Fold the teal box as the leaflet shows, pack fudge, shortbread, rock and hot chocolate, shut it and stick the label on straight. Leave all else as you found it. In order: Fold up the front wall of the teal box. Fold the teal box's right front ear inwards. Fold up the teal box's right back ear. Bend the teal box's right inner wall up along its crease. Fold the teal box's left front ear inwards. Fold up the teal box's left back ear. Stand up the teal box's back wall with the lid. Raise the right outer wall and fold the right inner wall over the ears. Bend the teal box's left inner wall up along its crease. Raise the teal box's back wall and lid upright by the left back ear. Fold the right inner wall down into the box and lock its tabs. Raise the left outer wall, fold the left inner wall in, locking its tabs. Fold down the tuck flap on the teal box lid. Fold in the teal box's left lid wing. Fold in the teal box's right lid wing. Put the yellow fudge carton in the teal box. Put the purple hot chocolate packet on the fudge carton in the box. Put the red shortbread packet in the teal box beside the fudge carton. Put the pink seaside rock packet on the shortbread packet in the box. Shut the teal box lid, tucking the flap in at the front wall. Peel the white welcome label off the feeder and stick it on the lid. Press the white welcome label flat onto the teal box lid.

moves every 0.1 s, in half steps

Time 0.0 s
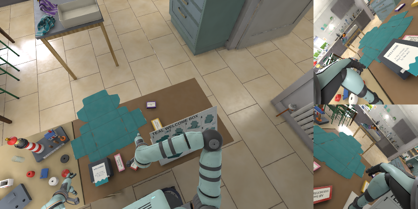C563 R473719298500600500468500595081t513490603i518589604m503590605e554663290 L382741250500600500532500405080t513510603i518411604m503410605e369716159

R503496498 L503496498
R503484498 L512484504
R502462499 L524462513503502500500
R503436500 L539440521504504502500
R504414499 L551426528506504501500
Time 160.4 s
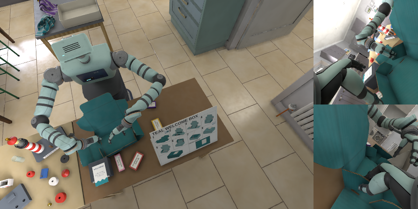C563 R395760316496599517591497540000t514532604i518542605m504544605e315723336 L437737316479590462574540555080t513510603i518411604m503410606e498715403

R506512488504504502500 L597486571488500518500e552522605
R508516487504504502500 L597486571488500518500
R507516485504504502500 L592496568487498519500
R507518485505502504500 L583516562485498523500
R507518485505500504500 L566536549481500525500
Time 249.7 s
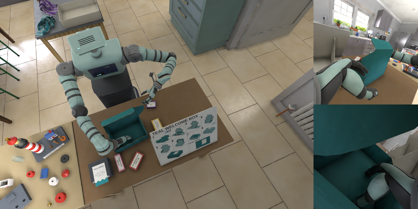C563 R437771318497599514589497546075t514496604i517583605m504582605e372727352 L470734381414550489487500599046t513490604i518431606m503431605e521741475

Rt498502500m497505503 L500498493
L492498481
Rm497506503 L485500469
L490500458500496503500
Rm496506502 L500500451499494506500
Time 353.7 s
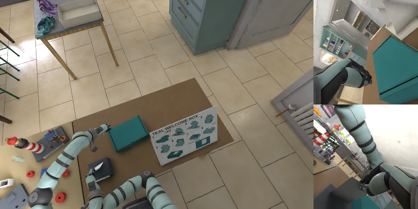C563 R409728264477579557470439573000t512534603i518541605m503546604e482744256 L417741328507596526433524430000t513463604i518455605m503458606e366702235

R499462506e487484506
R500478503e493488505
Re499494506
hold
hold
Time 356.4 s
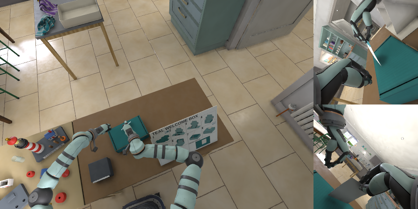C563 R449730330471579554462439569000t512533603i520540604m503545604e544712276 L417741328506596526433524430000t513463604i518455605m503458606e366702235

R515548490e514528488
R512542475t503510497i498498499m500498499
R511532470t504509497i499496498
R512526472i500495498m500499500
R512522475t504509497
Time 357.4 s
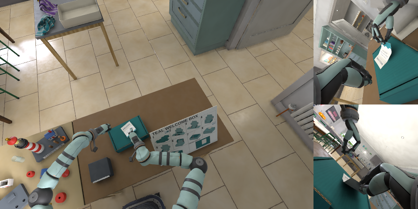C563 R454744323471579554462439569000t511533604i518540605m503545603e550721271 L417741328506596526433524430000t513463604i518455605m503458606e366702235

hold
Rt504511496i498493497m501497499 L500496497
R498496497t504512496i498492496m501496499
Rt504513496
Ri499491496
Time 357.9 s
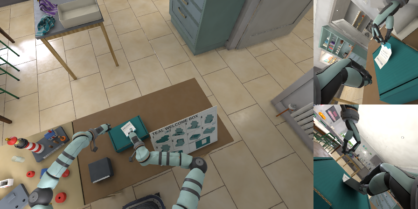C563 R454744323471579554462439569000t512533604i517540605m504544604e549721271 L418741328506596526433524430000t513463604i518455605m503458606e366702235

Rm500496498
Rt505514495i500490496
hold
R499492498i501489495
R497486500500504500500t505515494i499491496
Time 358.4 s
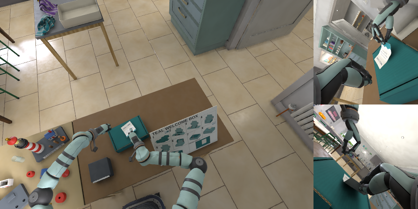C563 R454744323471579554462439569000t512533604i517540605m504543604e549720271 L418741328506596526433524430000t513463604i518455605m503458606e366702235

R496482501501512502500t505516494i499490496
R493482500501518502500i501489495
R492488499500522500500e463518509
R490494497500524500500i498492496e457522508
R492496496500518500500
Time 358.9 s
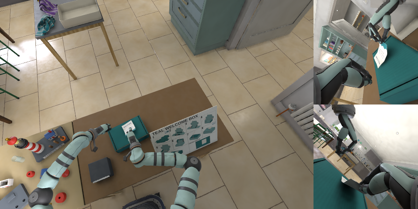C563 R452741324480579558475438575000t511532605i516539604m504543604e542725273 L417741328506596526433524430000t513463604i518455605m503458606e366702235

R497496495
R499496496502502499500i502489495
hold
hold
R503498498496500505500
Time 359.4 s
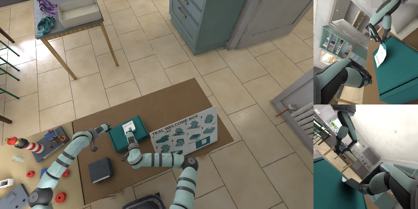C563 R452741323483579559478438575000t511533604i515540604m504543604e540726273 L418741328506596527433524430000t513463604i518455605m503458606e366702235

R508498497494498512500
R510496498494498512500
R510496498494498512500
hold
R502498496
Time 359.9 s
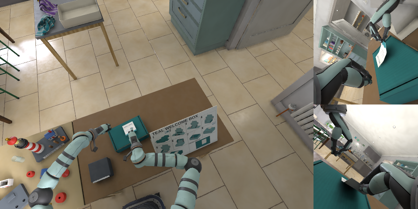C563 R454741323474580555482441578000t511533604i515540604m504543604e544726272 L418741328506596527433524430000t513463604i518455605m503458606e366702235

R500498497
hold
hold
R499506496
R501518494
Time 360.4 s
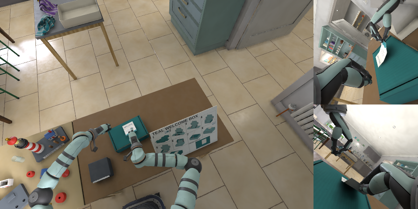C563 R454742323474580555482440578000t511533604i515540604m504543604e544727271 L418741328506596526433524430000t513463604i518455605m503458606e366702235

R504522495
R504522495
R503522493t506516494i501490496e499508496
R503520493e499506498
R501512494e497504500
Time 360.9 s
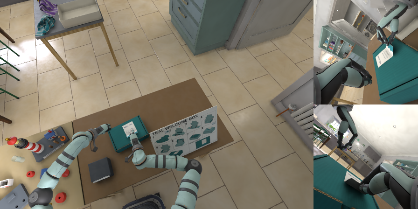C563 R455748322474580555482441578000t511533605i515540605m504543604e545729270 L417741328506596527433524430000t513463604i518455605m503458606e366702235

hold
hold
hold
L522502507
L547508518
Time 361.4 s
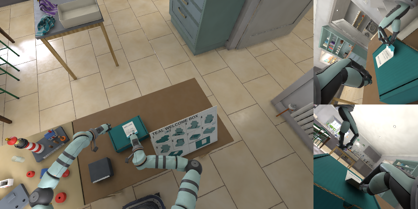C563 R455749321474580555482440578000t511533605i515539604m504543603e545729269 L419741329507596526433524430000t513463604i518455605m503458606e368702236

L570514529
L584516536
L591516539
L586518535
L557524521
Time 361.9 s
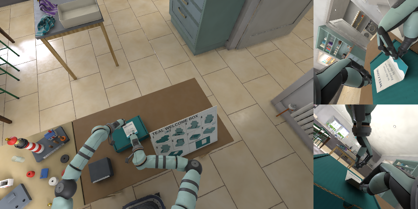C563 R455749321474580555482440578000t511533605i515539604m504543603e545730269 L441747339507596526433524430000t513463604i518455605m503458606e394705244

L526532509503498500500
L508530501
L502524496
L498512494
Lt501491497i499506498m500503498
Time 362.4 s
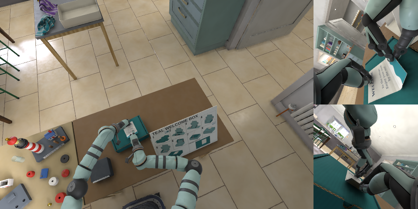C563 R455749321474580555482440578000t511532605i515539604m504543603e545729269 L445753340506596527433524430000t512461604i518454605m503458606e403708244

L499506496t503481491i499514494m501508496
Rm500498499 Lt505471483i498520489m501511493
Lt505474484i497518490m501510494
Rt505513495i502492496 Lt504475485m500511494
Rt501504499i501497499m500499500 Lt505476484i497516491
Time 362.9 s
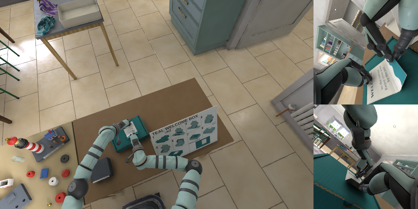C563 R455750321474580555482440578000t512532605i516540605m504543603e545730269 L446754340507596527433524430000t512455602i518459604m504459605e403708244

Rt500499500i499500500m500501500
Rt500499500i498501500m500501500
Rt500498500i499502500m500502500
Rt500498500i499503501m500503500 Lt504477485
Rt501495500i498511501m500507501 Lt504479487i498514492m500510494
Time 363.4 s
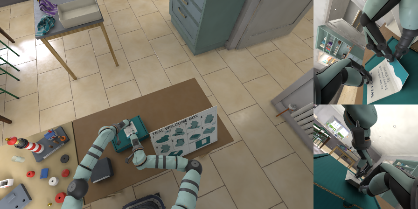C563 R455750321474580555482441578001t510529605i515539604m504545604e545730269 L445754340507596527433525430000t513455602i519459604m505459605e403708244

Rt502490499i499521500m500513501 Lt502487492i499509496m499507497
Rt503487499i501519501m500512501 Lt501495496i500504499m499504499
Rt503488499i502511500m500507501 Lt500504500i500498501m501500500
Rt504491499i503503500 Lt499508502i499496502
Lt499507502
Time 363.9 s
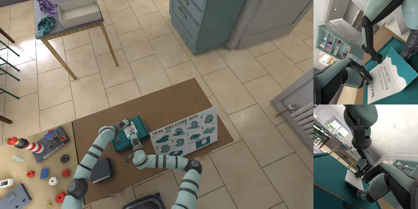C563 R455750322475580555482440578028t511518604i515559605m504558605e545730269 L445754341507596527433524430000t512454600i519460603m503461604e403708244

Rt504495500 Li501496503m500498501
R499494498t501502501i501500500
R498494501t499505501 Lt498506502
R500494500t498506501 Lt498506501i501496501
R500490497
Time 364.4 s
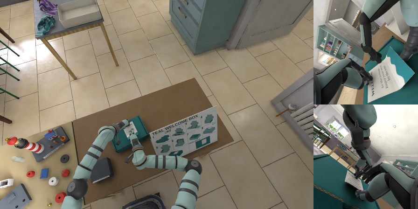C563 R454749321474580555482440578028t513518604i518559605m504559605e544729270 L445753340507596527433524430000t512456599i519459605m503461604e403708244

R504480492 Lt497506501i502495501
R507468483t500501500
R512458475 Lt497505501
R514450468499500498500 Li502494502
R518444456491498494500e513472505 Lt496505501i503494502m499497502
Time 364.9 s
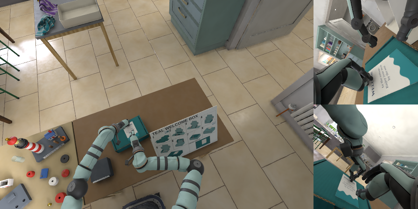C563 R457741317474580555482441579026t513520605i518559605m504559605e547727269 L445754340507596527433524430000t512457599i520460605m503462603e403708244

R521440443483494490500e515458511
R525436428476490483500e513448515 Lt496506501
R528434419471488479500e508438519 Li502494502
R528436419468488479500e504424519
R526442426471490479500e503416518 Lt496505501
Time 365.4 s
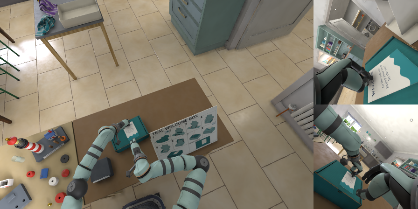C563 R464726299482592536469460586026t513520605i518559605m504559605e551712273 L445753340507596527433525429000t512457598i520459605m503462604e403708244

R521450439476492483500e501422512
R515464455481494487500
R507480475488496494500
hold
R499496498
